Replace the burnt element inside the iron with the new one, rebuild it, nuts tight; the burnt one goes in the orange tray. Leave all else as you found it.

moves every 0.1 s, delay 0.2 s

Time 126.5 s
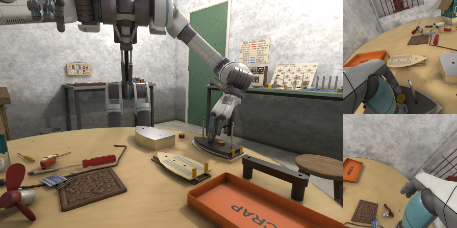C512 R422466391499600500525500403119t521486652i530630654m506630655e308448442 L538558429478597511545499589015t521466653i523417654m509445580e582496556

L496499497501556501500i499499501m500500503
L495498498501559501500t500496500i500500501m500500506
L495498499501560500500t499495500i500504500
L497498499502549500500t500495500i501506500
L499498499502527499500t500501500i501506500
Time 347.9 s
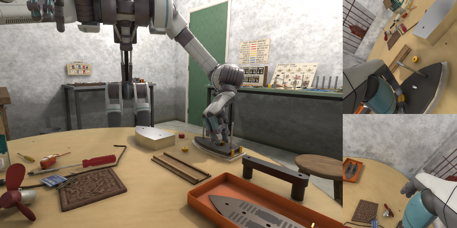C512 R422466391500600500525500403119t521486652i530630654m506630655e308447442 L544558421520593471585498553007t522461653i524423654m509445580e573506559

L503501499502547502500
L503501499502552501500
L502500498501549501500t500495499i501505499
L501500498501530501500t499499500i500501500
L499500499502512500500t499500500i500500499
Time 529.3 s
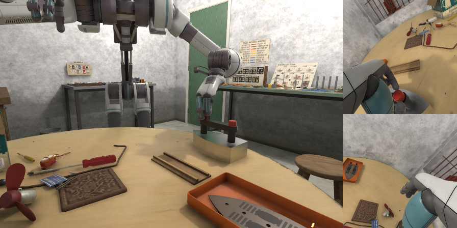C512 R422466391500600500525500403119t521486652i530630654m506630655e308447442 L532543437500600501534499594019t524469633i525415636m509446590e587489566

L500500502500447498500t500497500i501503500
L499501502500445498500t500494500i501507500
L499500501500450498500t500491500i501510500e435549471
L498499501501469497500t499491500i500505500
L499499500501487497500t500503500i500501499
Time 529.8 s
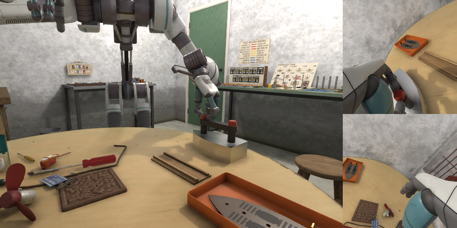C512 R422466391500600500525500403119t521486652i530630654m506630655e308447442 L532543438498600500446499584015t525467633i526417636m509446593e557518567

Lt501501498i501503497m500500498
L501500500501503499500t502499497i501505496m500501496
L501500499501523500500i501505497
L501499499500543500500t500498500i500504499m500500496e557459526
L500499499499553501500t500498500m500500496
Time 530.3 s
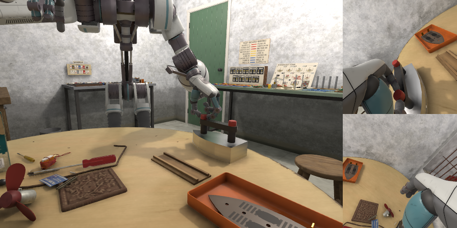C512 R422466391500600500525500403119t521486652i530630654m506630655e308447442 L532543438500600500426500567011t524465632i526421635m509446591e547525561

L500499499499554502500t500497500i501505499m500500496
L500499499499551502500t500496499m500500496
L499499499500546502500i501506498m500500496
L499499499500543502500m500500496
L500499499500541502500t500495498i501507497m500500496e528464482
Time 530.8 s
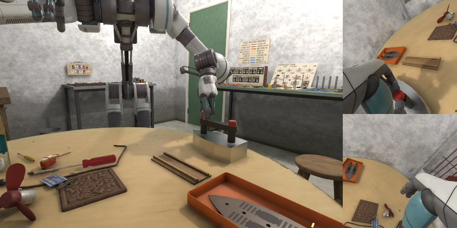C512 R422466391499600500525500403119t521486652i530630654m506630655e308447442 L532543437502600500506500600010t524464633i526421635m509446585e579498568

L500499499500540503500m500499497
L499499499500540502500
L499499499500542501500m500498499e501500470
L498499500501544501500t501495499
L498500500502548501500
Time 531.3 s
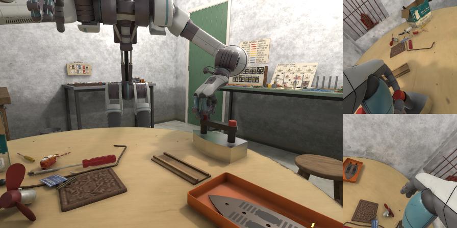C512 R422466391499600500525500403119t521486652i530630654m506630655e308447442 L532543437502600499574499567010t524464633i526422635m509445579e592481557

L498500500502553501500
L498499500501548501500
L498499500501527501500
L499499500501509500500
L500499501501501499500t500495498i501506498
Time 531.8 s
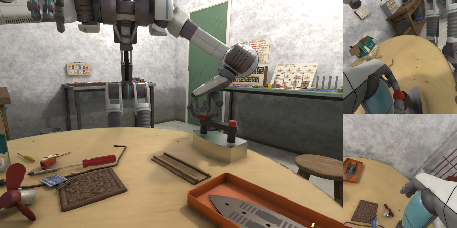C512 R422466391499600500525500403119t521486652i530630654m506630655e308447442 L531543436500600498599500485011t524464633i526422635m509444579e588485535

Lt500497499i501504499
Lt500498499m500501501
Lt500499500i500502499m500500501
L500500500501502500500t500499500i500501500m500499500
Lt500500499i500500499m500499499
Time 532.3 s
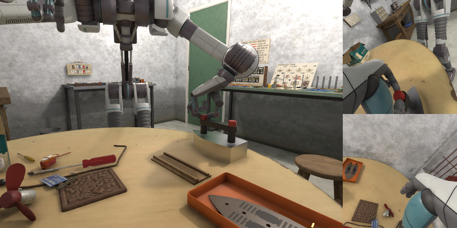C512 R422466391500600500525500403119t521486652i530630654m506630655e308447442 L531542437500600499597500477011t524464633i526422636m509444579e587486532

L500500500500503500500t500501500i500499500
L500500500500493500500
L501500500500469500500t500502500i500499500
L502500501500452500500t500505500i499496499
L503499502499449500500t500506500i499494499m500502506
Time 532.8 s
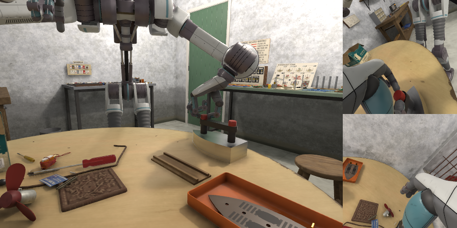C512 R422466391500600500525500403119t521486652i530630654m506630655e308447442 L531542436500600500598500479013t524466633i526420636m509443579e587486532

L502499501498452500500t500503500m500502509
L501499500498456500500t500499500i500498500m500502509
L501499500499460500500m500500507
L501499501498462500500m500500505
L501500501498462500500m500500504
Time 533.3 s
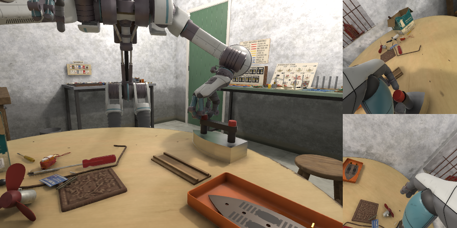C512 R422466391500600500525500403119t521486652i530630654m506630655e308447442 L532543437501600501579499561020t524470633i525415635m509446587e592482555

L500500502499461500500
L500500502499460500500e473536519
L500500502499456499500
L499500502499451498500
L499499501500447498500t500497500i500503500
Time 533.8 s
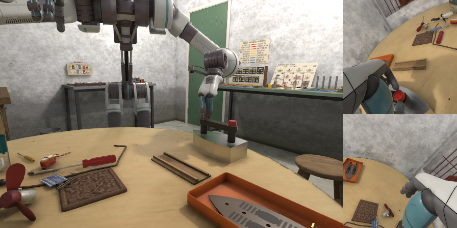C512 R422466391500600500525500403119t521486652i530630654m506630655e308447442 L532543437499600501518499598018t524469633i526415635m509446592e586490567

L499500501500446498500t500494500i500506500
L499500502500452498500t500491500i501509500
L498499501501471498500t501500500i500501500
L499499500501488498500t501501499i500500499m500500499
L500500500501496498500t501499498i500502498m500500496
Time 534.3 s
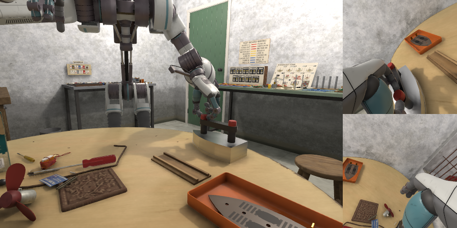C512 R422466391500600500525500403119t521486652i530630654m506630655e308447442 L532543438498600499432499573011t524464634i526420635m509446592e554520564

L500500500500505498500t501496498i501504498
L501500499500526499500m500500496e536475516
L501500499500545500500t500495499i501506499m500500496
L502499498500553501500m500500496
L501499498500554502500t500495499m500500496
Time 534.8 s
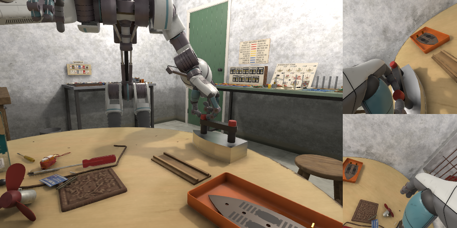C512 R421466391500600500525500403119t521486652i530630654m506630655e308447442 L532543438501600500436500577010t525464632i526421634m509446588e556519563

L500499498500550502500t500494499i501506498m500500496
L500499498499544502500t500494498m500500496
L501499498499541503500m500500496
L500499499500540503500
L500499498500539502500m500499498
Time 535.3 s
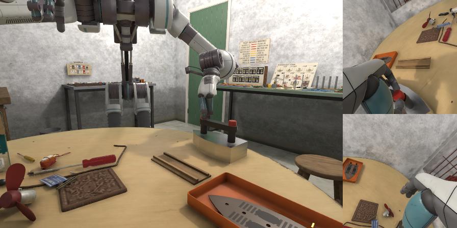C512 R422466391500600500525500403119t521486652i530630654m506630655e308447442 L532543437502600500524499597009t524463633i526422635m509446582e586489566

L500499498500538502500
L499499499501540502500e499503471
L499499499501543501500
L498499498501545501500
L498500499501551501500
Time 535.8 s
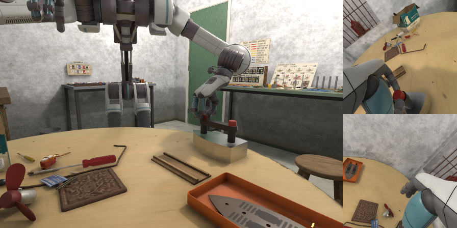C512 R422466391499600500525500403119t521486652i530630654m506630655e308447442 L532543437501600500583500556010t524463633i526421635m509445579e593479554

L498499500501552501500t500496499i500504498
L498499499501534500500t500499500i500501500
L499499499501513500500t500501500i500499500
L499499500501504500500
L500499500501497500500t500501500i500499500
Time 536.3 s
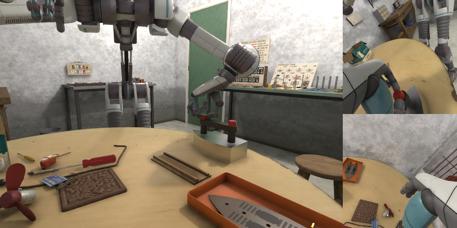C512 R422466391499600500525500403119t521486652i530630654m506630655e308447442 L531543436500600499597500477010t525463633i526421635m509445579e588484533

L501500500501474499500i500499500
L501500500501453499500t500503500i500497500
L502500501499449500500t500505500i500496500
L502499502498452501500t500505500
L501499502498456501500t500502500m500501505
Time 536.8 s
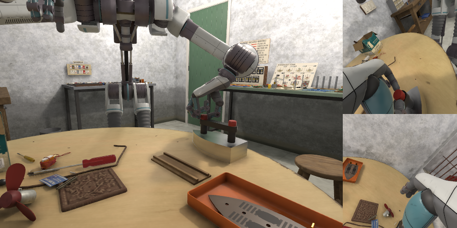C512 R422466391500600500525500403119t521486652i530630654m506630655e308447442 L531543436501600501599499510013t525465633i526418636m509445579e590483540

L501499501499459500500m500501508
L501500500499462500500m500501510
L500500501498463500500m500500508
L500499502498462500500m500500506
L500499502499462500500
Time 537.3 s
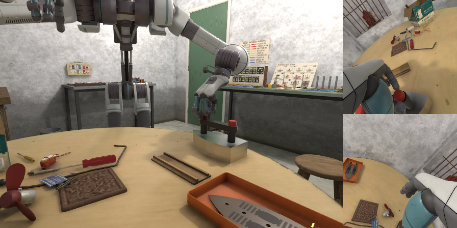C512 R422466391500600500525500403119t521486652i530630654m506630655e308447442 L532543437500600501561499579018t524469633i526415636m509446586e593479559

L500500501499460499500
L499501501499453498500
L499500502500446498500t500498500i500503499
L499499502500444498500t499495500i500506499
L499499501500447498500t500491500i501509500
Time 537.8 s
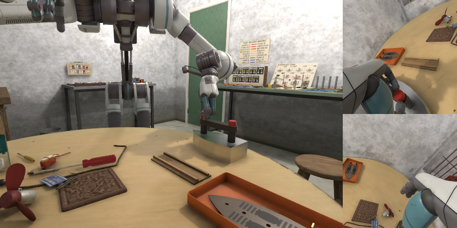C512 R422466391500600500525500403119t521486652i530630654m506630655e308447442 L532543438499600500490500599018t524469633i526415636m509446592e581496568

L498500501500465498500t500490500i501505500
Lt500502500i500500499
Lt501502499i500502498m500500499
Lt501499498i500505497m500501496
hold
